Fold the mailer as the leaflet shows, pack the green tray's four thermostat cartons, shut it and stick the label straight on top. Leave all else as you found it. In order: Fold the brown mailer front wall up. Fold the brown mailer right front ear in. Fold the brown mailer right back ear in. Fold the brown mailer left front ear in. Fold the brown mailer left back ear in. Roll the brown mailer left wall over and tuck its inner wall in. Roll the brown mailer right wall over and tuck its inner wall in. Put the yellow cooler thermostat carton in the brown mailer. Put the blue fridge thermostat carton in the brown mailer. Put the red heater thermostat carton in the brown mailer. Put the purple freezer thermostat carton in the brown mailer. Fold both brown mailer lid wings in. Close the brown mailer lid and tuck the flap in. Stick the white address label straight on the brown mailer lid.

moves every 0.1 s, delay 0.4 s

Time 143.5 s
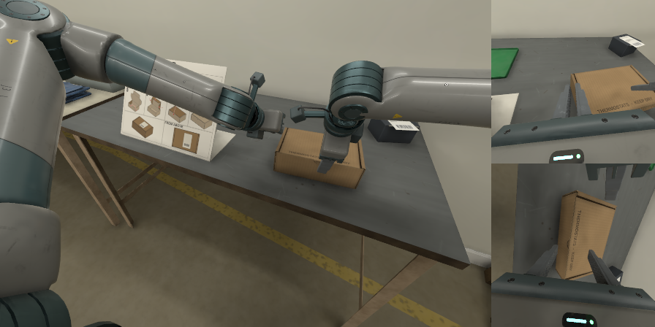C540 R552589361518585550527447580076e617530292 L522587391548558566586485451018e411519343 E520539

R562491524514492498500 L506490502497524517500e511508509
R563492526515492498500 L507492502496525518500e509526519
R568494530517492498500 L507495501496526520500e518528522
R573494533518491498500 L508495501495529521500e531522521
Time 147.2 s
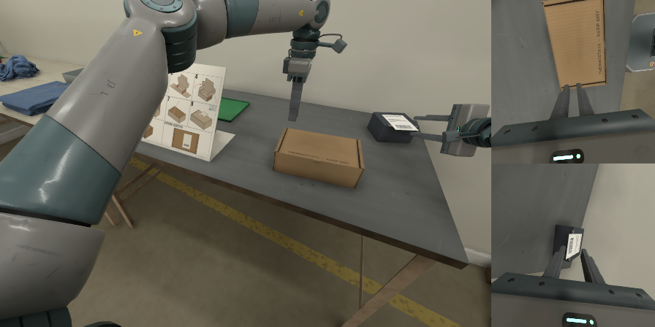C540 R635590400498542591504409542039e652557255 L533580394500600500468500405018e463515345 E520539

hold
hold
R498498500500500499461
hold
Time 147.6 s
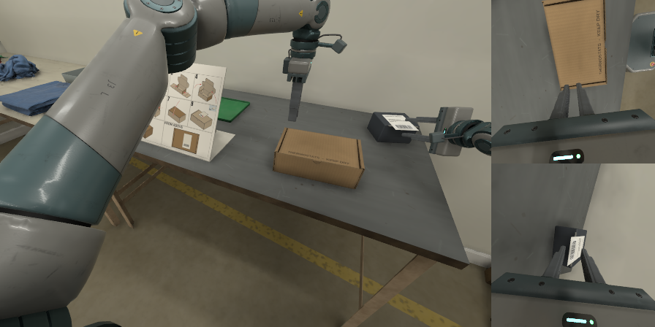C540 R635594406498542591503409542039e649558260 L533580394500600500468500405018e463515345 E520539

hold
hold
R498501497499500500500
R498497495
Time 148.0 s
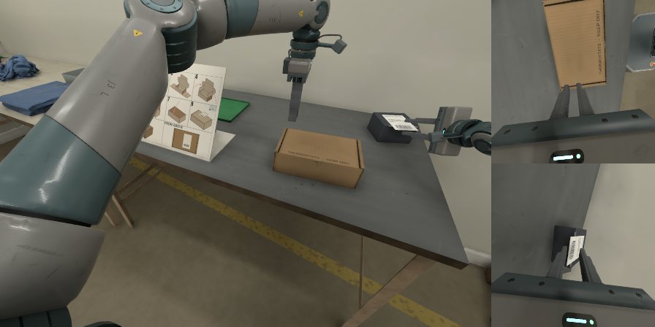C540 R635594407498542591503409542016e649558261 L533580394500600500468500405018e463516345 E520539

R498490493
R497479489
R495467485
R483459481500501500500
R467458477499502500500
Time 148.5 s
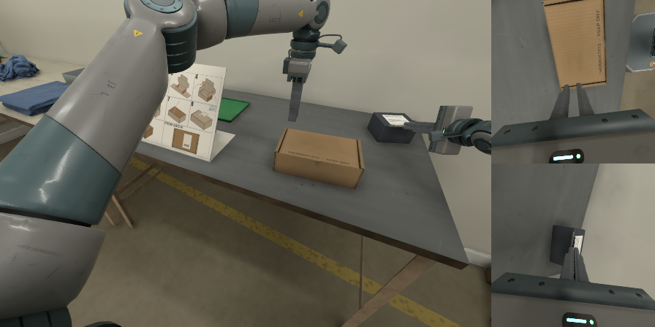C540 R635593407498541591503409541000e649558261 L533580394500600500468499405018e463516345 E520539

R450464474499504500500
R440471472500505500500e499490500
R434480473500507500500
R431485474500507500500
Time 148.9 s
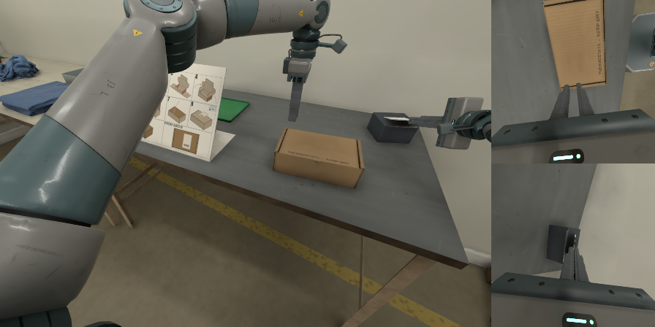C540 R634585403499542591503409542000e651554258 L533580394500600500468500405018e463515345 E520539

R429490475500507500500
R429493475500507500500
R429496475500507500500
R429497475500507500500e473494541
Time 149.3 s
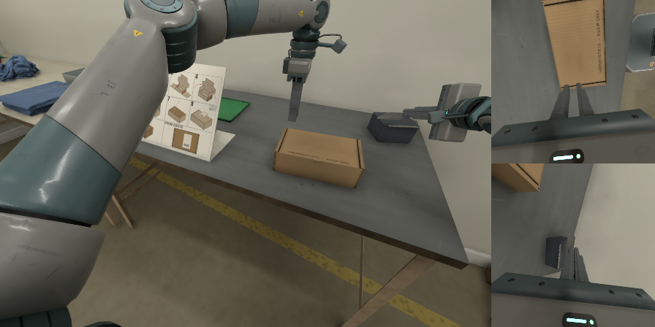C540 R617575395503542591505409542000e651550256 L533580394500600500468499405018e463516345 E520539

R428498475500507500500e468492545
R428499476500507500500e461490549
R428501476500507500500e454490552
R430502476500507499500
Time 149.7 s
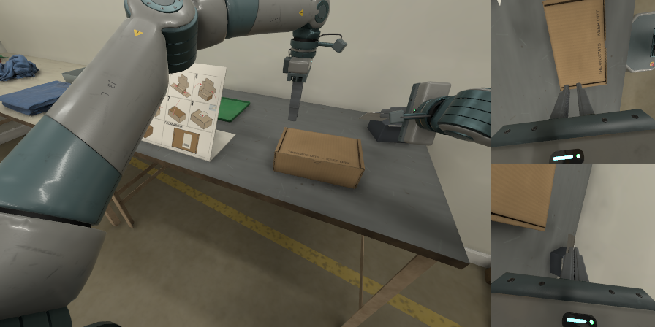C540 R595572386511542590509409542000e647549264 L533579394500600500468499405018e463515345 E520539

R440501479
R454501484
R473500490
R487500495
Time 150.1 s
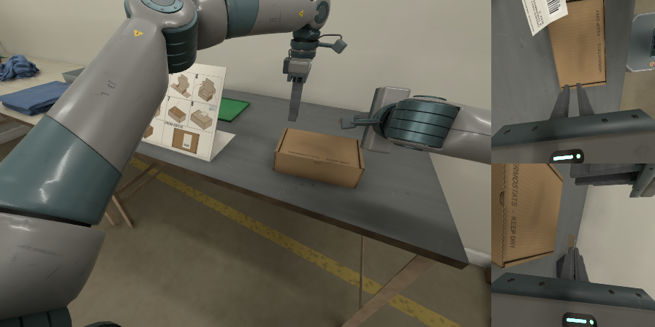C540 R573572379517542589512409541000e635546279 L533580394500600500468499405018e464516345 E520539

hold
hold
hold
hold
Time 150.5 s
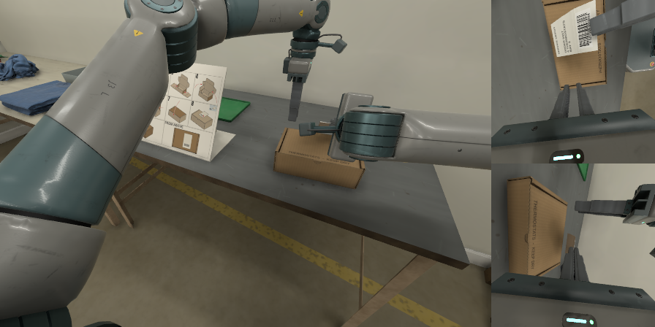C540 R556573373522542588513409540000e623544291 L533580394500600500468499405018e464516345 E520539

hold
hold
R501499499
hold
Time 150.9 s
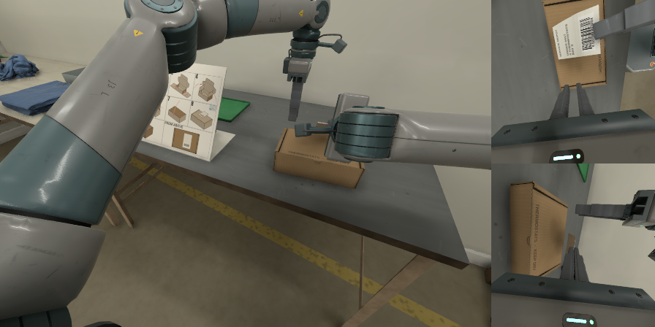C540 R555573372521542588513409540000e622544291 L533580394500600500468500405018e464516345 E520539

hold
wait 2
R505507497500500501500
R510515495500499501500
R510520494
